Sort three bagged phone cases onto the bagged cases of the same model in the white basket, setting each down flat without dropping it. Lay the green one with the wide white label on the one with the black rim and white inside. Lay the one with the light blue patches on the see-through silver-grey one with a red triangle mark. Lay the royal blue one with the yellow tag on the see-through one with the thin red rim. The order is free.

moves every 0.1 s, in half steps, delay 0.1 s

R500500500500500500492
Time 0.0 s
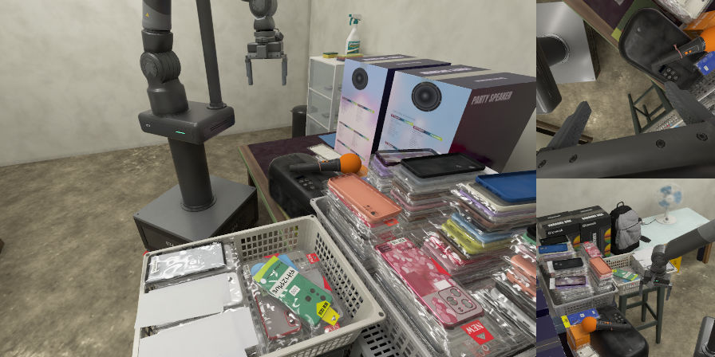C532 R495549489501600496596498471110e416436521

R500502494500502500500
R501506485499506498500
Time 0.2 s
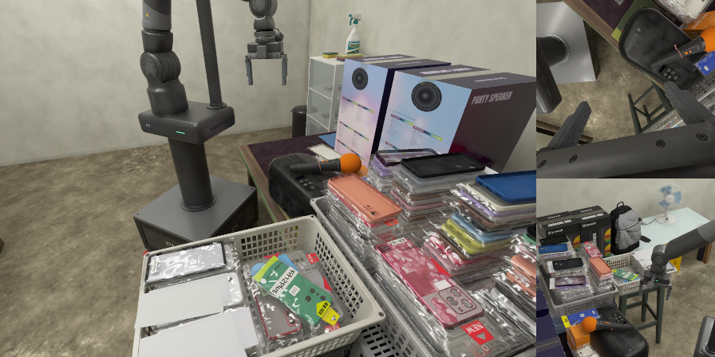C532 R495549489501600496596498471110e416436521

R502512468497514497500
R501518449495522493500
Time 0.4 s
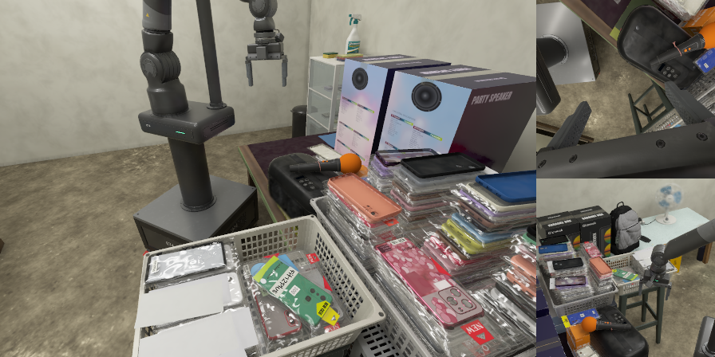C532 R495551486502600495594496466106e417436520

R503528423494530489500
R505534403494538487500
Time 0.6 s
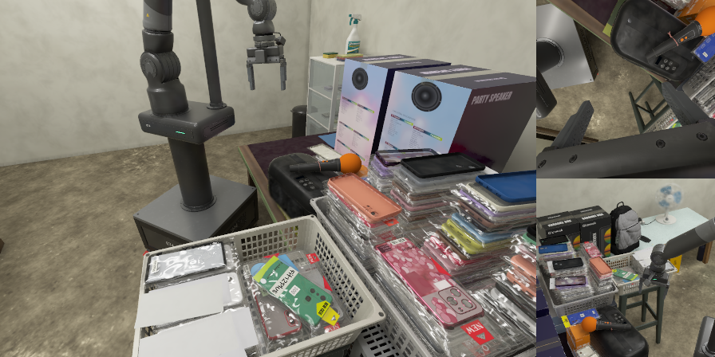C532 R496555475506599492588491453102e419437518

R506540390495544485500
R506542382494548483500
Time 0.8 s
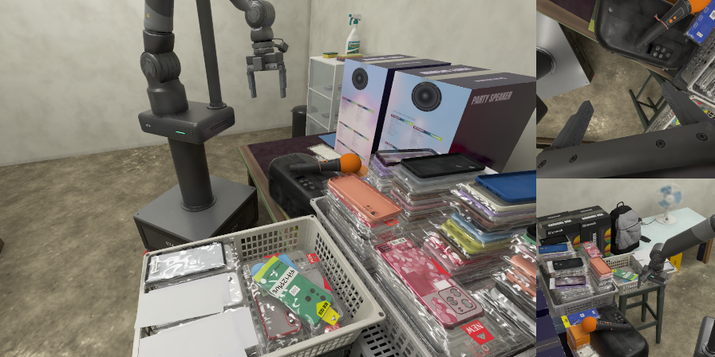C532 R496558466509599490581487443102e423439514

R506544377496548482500
R507544379498548482500e547530452
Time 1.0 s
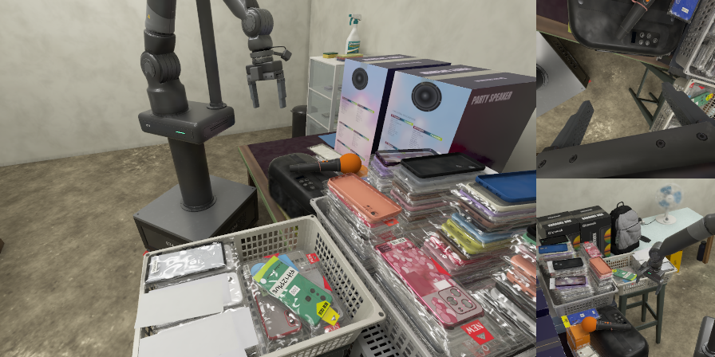C532 R497563453513598486568481430102e428441508

R504542378497546480500
R505542380498546482500
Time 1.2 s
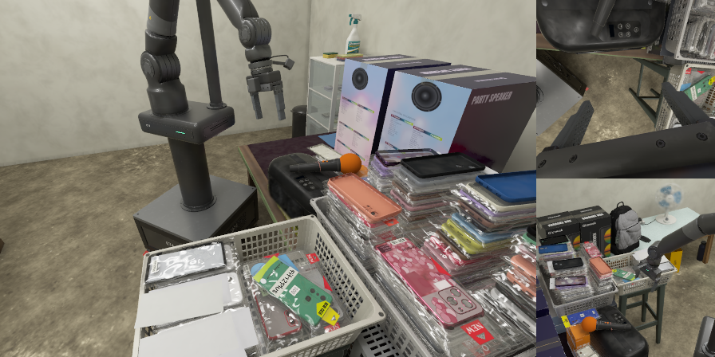C532 R498567440517597483554476419102e432445503

R505544380502546480500
R508544381504544480500
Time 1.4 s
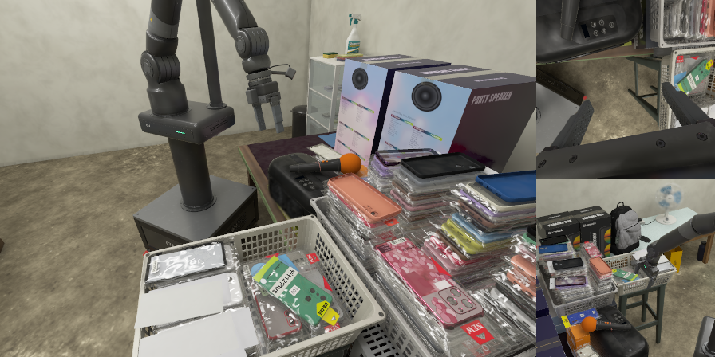C532 R498572428521596481537474411102e436449495

R505544380504544482500
R506544382507544483500
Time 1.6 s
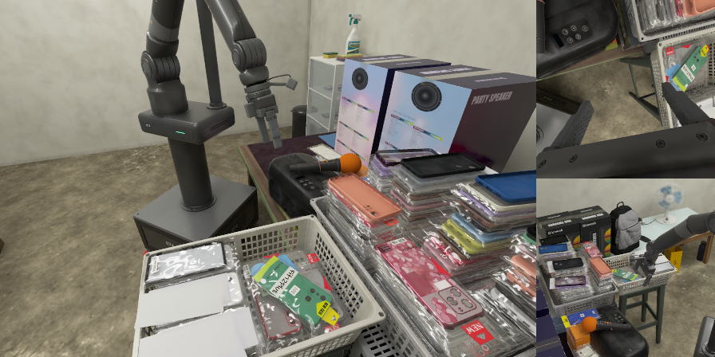C532 R499577415524595479520474406102e439455486

R506544382509544482500e523562424
R505544380508544480500e521566425
